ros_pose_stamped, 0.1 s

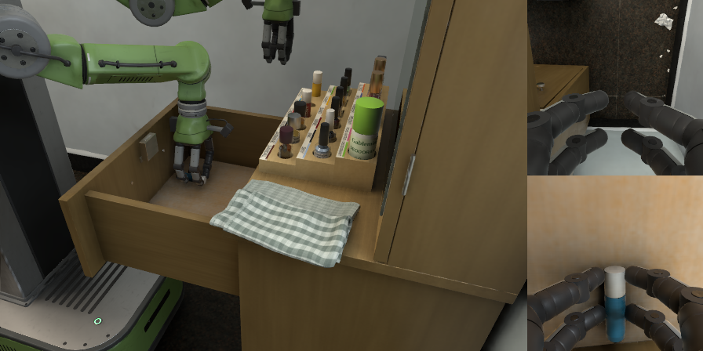R 344 83 17, 1 -13 -99, 3 -99 13, 15, tips 19 -15 147, 18 15 147, -18 15 147, -18 -16 146. L 451 372 212, 0 0 -100, -1 100 0, 12, tips 18 14 147, 18 -14 146, -18 -14 146, -18 14 147. Base. Camera 725 -613 564, -24 78 -57, 95 30 1
right_pose: {position: {x: 0.3440, y: 0.0829, z: 0.0166}, orientation: {x: 0.998, y: 0.018, z: 0.006, w: 0.066}}
right_gripper: {position: 0.0147}
right_thumb: {thumb_x: 0.0186, thumb_y: -0.0153, thumb_z: 0.1465}
right_index: {index_x: 0.0184, index_y: 0.0154, index_z: 0.1471}
right_middle: {middle_x: -0.0184, middle_y: 0.0151, middle_z: 0.1472}
right_ring: {ring_x: -0.0184, ring_y: -0.0160, ring_z: 0.1464}
left_pose: {position: {x: 0.4509, y: 0.3720, z: 0.2115}, orientation: {x: -0.003, y: 1.000, z: -0.001, w: 0.000}}
left_gripper: {position: 0.0116}
left_thumb: {thumb_x: 0.0184, thumb_y: 0.0140, thumb_z: 0.1468}
left_index: {index_x: 0.0184, index_y: -0.0135, index_z: 0.1463}
left_middle: {middle_x: -0.0184, middle_y: -0.0139, middle_z: 0.1464}
left_ring: {ring_x: -0.0184, ring_y: 0.0136, ring_z: 0.1468}
base: {forward: 0.0000, left: 0.0000, turn_left: 0.000}

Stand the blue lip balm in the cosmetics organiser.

right_pose: {position: {x: 0.3437, y: 0.0820, z: 0.0153}, orientation: {x: 0.998, y: 0.018, z: 0.005, w: 0.067}}
right_gripper: {position: 0.0000}
right_thumb: {thumb_x: 0.0186, thumb_y: -0.0123, thumb_z: 0.1455}
right_index: {index_x: 0.0184, index_y: 0.0094, index_z: 0.1451}
right_middle: {middle_x: -0.0184, middle_y: 0.0091, middle_z: 0.1452}
right_ring: {ring_x: -0.0184, ring_y: -0.0120, ring_z: 0.1454}
left_gripper: {position: 0.0113}
left_thumb: {thumb_x: 0.0184, thumb_y: 0.0141, thumb_z: 0.1468}
left_index: {index_x: 0.0184, index_y: -0.0138, index_z: 0.1464}
left_middle: {middle_x: -0.0184, middle_y: -0.0144, middle_z: 0.1468}
left_ring: {ring_x: -0.0184, ring_y: 0.0139, ring_z: 0.1471}
base: {forward: -0.0001, left: 0.0001, turn_left: 0.000}
